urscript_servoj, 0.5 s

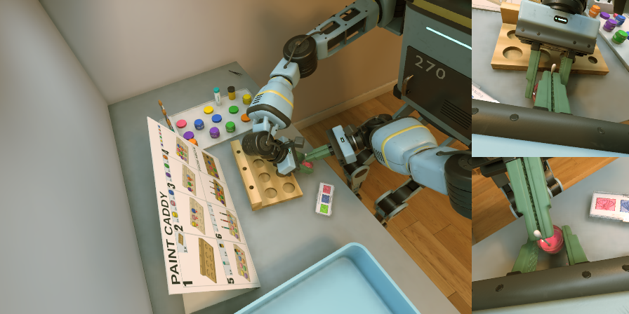R joints 97 10 -94 48 -57 98 -121, 468 -55 20, -71 27 -65, 36 93 -1, 35. L joints 109 4 -125 115 3 -84 -61, 465 -57 58, 84 -31 -44, -35 -94 0, 1. Torso joints 411. Base. Camera 818 270 683, -19 -56 -80, -90 43 -8
servoj([1.6964, 0.1711, -1.6405, 0.8458, -0.9958, 1.7174, -2.1201]) # right
rq_move(174) # right
servoj([1.9089, 0.0778, -2.1851, 2.0008, 0.0566, -1.4709, -1.0682]) # left
rq_move(252) # left
set_torso([0.411])
set_base([0.000, 0.000, 0.0000])

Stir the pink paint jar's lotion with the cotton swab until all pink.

servoj([1.6961, 0.1685, -1.6407, 0.8425, -0.9958, 1.7188, -2.1206]) # right
rq_move(183) # right
servoj([1.8960, 0.0783, -2.1830, 2.0261, 0.0474, -1.5021, -1.0713]) # left
rq_move(255) # left
